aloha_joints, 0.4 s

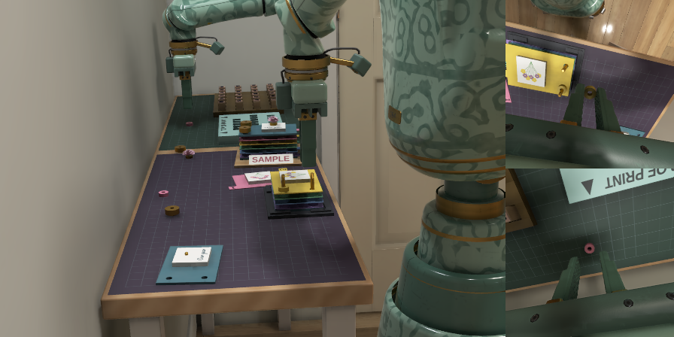R joints 57 65 -54 69 106 -99 38, 484 -538 59, 0 0 -100, 13 99 0, 29. L joints 108 42 -120 130 103 -80 103, 353 167 107, 0 0 -100, 14 99 0, 16. Torso joints 320. Base. Camera 589 1147 406, -15 -94 -30, -98 17 -5
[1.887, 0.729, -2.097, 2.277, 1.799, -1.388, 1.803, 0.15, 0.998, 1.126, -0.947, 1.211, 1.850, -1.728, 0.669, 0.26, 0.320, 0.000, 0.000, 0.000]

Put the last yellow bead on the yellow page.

[1.880, 0.585, -2.071, 2.283, 1.805, -1.379, 1.946, 0.10, 0.999, 1.127, -0.947, 1.212, 1.850, -1.729, 0.670, 0.26, 0.320, 0.000, 0.000, 0.000]
